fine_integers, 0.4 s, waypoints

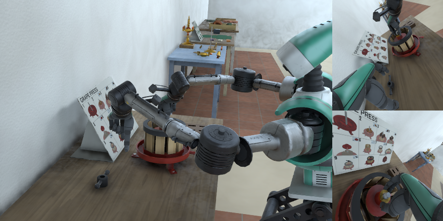R 603 -53 174, 1 -1 -100, 71 -70 1, 32, tips 15 21 124, 24 68 126, 7 67 126, -10 42 56, -22 42 51. L 587 281 212, 0 0 -100, -54 84 0, 82, tips 15 1 124, 24 -96 125, 6 -95 125, -10 -40 66, -21 -39 60. Base. Camera 16 1242 697, 39 -87 -32, -91 -42 4
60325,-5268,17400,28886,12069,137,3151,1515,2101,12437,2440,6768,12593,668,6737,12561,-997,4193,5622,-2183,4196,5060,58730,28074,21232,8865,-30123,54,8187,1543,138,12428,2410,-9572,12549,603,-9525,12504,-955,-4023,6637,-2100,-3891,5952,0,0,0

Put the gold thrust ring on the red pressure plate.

60318,-5259,17403,28889,12074,134,3497,1500,1895,12443,2420,7003,12589,673,6954,12568,-1046,4142,5691,-2130,4155,5080,61910,27263,17759,13613,-28356,82,5609,1552,-1993,12436,2307,-8331,12655,601,-8260,12507,-955,-4023,6337,-2100,-3891,5752,3,-8,1
